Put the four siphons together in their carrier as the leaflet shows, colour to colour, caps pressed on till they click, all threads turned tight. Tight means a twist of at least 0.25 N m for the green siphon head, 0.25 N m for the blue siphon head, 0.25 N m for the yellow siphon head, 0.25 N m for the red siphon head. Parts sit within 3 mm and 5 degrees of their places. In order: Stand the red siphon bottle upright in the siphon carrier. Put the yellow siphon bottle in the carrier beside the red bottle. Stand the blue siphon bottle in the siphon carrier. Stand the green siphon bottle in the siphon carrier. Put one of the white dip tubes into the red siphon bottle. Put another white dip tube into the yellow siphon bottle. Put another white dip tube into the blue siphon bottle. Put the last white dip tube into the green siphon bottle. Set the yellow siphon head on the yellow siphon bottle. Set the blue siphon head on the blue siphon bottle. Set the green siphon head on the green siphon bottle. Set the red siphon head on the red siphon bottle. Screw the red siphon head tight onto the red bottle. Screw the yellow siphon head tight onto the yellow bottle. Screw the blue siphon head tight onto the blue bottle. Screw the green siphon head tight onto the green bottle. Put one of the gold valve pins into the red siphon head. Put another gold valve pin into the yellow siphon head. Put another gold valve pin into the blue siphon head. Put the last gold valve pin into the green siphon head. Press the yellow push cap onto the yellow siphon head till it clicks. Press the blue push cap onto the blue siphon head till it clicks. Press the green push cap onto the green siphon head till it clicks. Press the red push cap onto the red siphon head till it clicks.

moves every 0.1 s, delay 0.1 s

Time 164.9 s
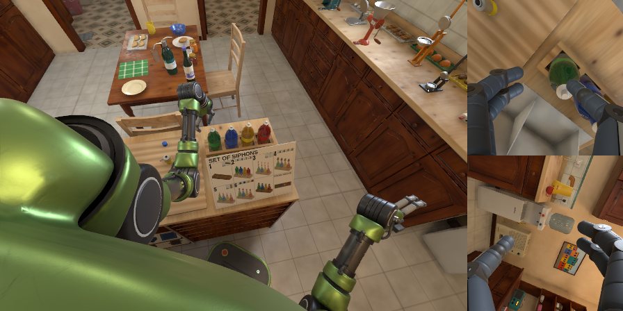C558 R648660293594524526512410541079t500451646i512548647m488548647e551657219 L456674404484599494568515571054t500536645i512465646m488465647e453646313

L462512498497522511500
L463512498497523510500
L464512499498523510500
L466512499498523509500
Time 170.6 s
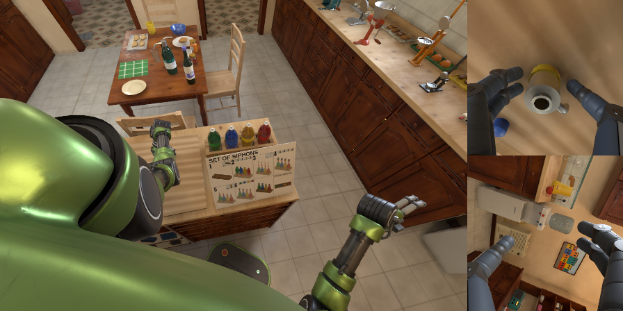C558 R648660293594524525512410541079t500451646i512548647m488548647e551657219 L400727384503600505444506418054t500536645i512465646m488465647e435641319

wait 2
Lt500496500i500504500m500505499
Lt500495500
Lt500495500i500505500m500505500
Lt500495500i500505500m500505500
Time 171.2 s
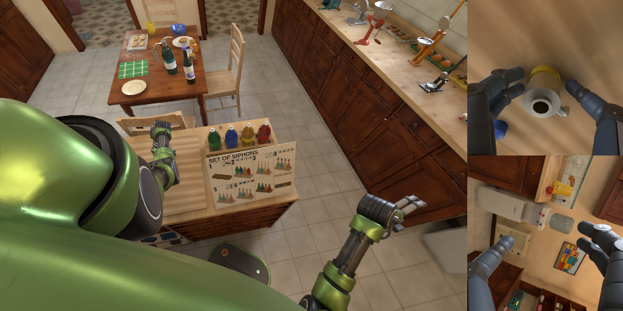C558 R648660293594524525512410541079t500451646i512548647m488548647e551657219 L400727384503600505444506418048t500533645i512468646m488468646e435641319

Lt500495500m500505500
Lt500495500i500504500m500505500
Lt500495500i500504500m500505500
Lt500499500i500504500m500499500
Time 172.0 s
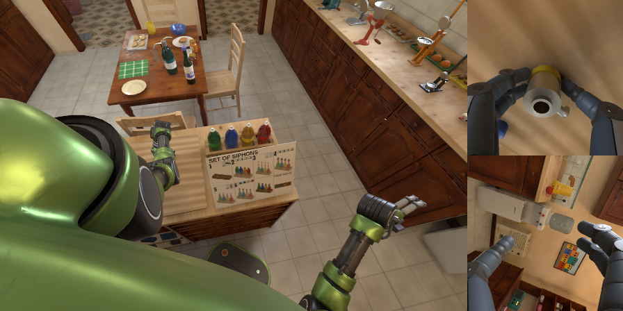C558 R648660293594524525512410541079t500451646i512548647m488548647e551657219 L400727384503600505444506418034t500526645i512475646m488474647e435641319

L501497499t500486495i500509497m500511497
L501488500t500485496i500511497m500512497
L503478503502498500500
L508470513505494499500t500486496
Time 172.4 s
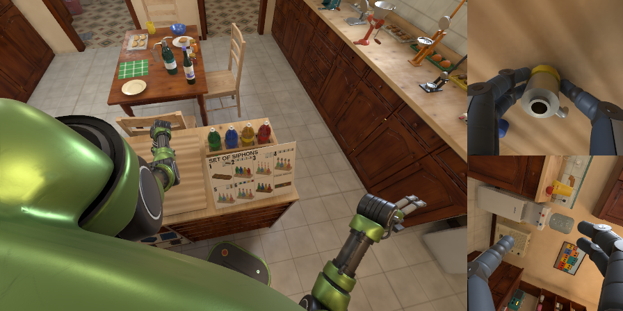C558 R648660293594524525512410541079t500451646i512548647m488548647e551657219 L400726384503600505444506418033t500525645i512475646m488474647e435641319

L515467524509489498500
L521467533512484497500t500484495i500513497m500514496
L525468538513482497500t500482493i500514495m500516495
L527469540513480497500t500480492i500516495m500517494
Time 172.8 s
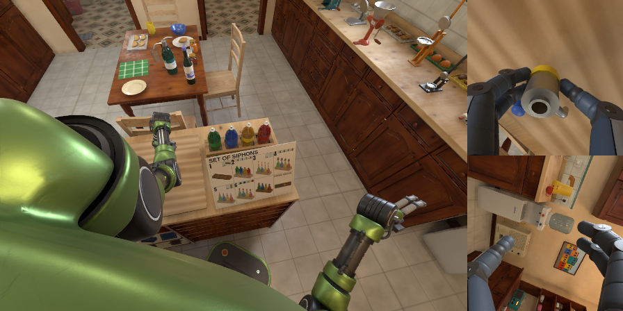C558 R648660293594524525512410541079t500451646i512548647m488548647e551657219 L405716392504599515455515412033t500525645i512475646m488474647e437642318

L529469540513480496500
L531469538513479496500
L533468537512479495500m500517495
L535467535511478495500
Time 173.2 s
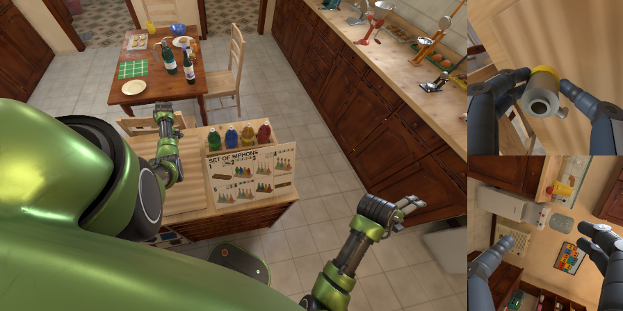C558 R648660293594524525512410541079t500451646i512548647m488548647e551657218 L414707406502595530476529407032t500524644i512475646m488475646e438640321

L537468533510478494500
L539468531509478494500
L541468529508478494500
L543468526507477494500
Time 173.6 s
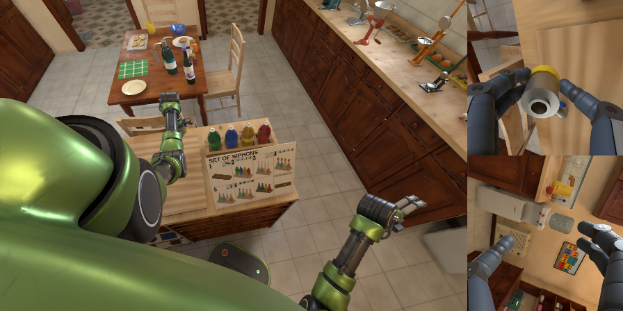C558 R648660293594524525512410541079t500451646i512548647m488548647e551657219 L426696418499592540501540408032t500524644i512475646m488475646e441637325

L545469522506477493500
L547469518504477492500
L548470515503477492500
L551471511501477492500
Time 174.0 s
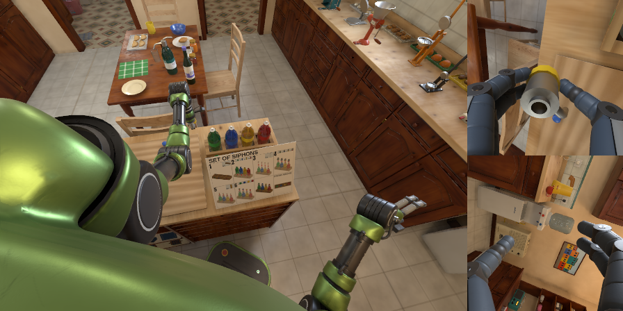C558 R648660293594524525512410541079t500451646i512548647m488548647e551657218 L440687425494589545527545415032t500524644i512475646m488475646e446635329

L553472508500477492500
L555473504498477491500
L557474500497477491500
L558476495495478491500
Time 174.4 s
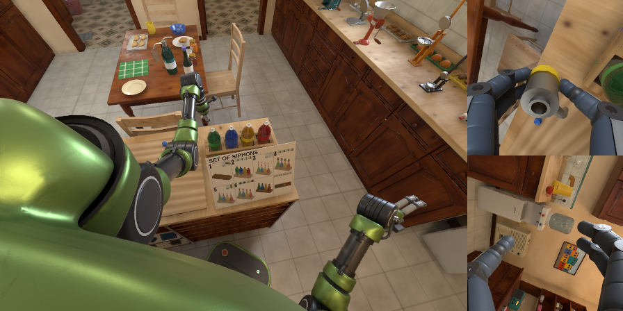C558 R648660293594524525512410541079t500451646i512548647m488548647e551657218 L457678428491590543552541425032t500524644i512475646m488475646e452633332

L559477491494478491500
L561478487492478492500
L562480483491479492500
L563482479489479492500
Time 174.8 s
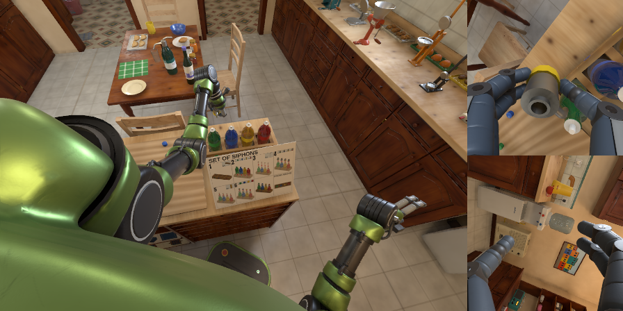C558 R648660293594524525512410541079t500451646i512548647m488548647e551657218 L476671426489594534573530438032t500524644i512475646m488475646e459631333

L563483475488480492500
L563485471487480493500
L562488468486481494500
L557493468486483495500
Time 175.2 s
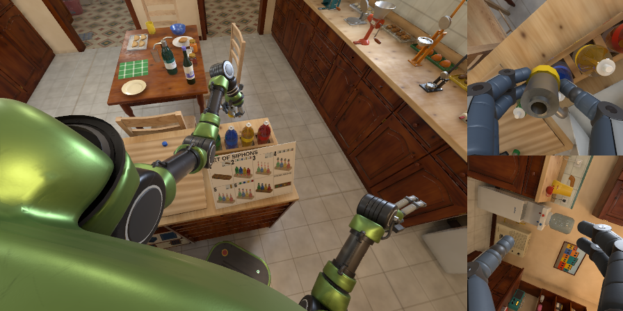C558 R648660293594524525512410541079t500451646i512548647m488548647e551657218 L497667418491598519587517454032t500524644i512475646m488475646e466629334

L551499469487485496500t500481494
L537509475490489497500
L524515482493493498500
L511514490
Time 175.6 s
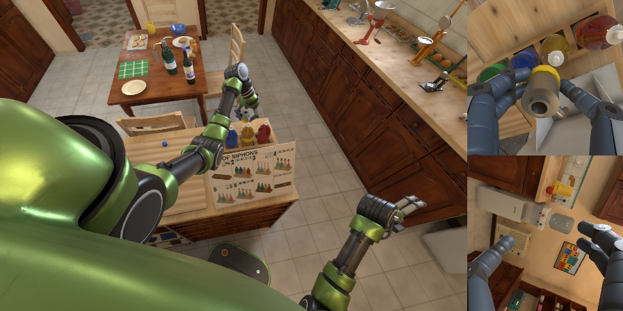C558 R647660293594524525512410541079t500451646i512548647m488548647e550657218 L512667409493600504594508466032t500524645i512475646m488475646e472629333

L504508495
hold
hold
hold
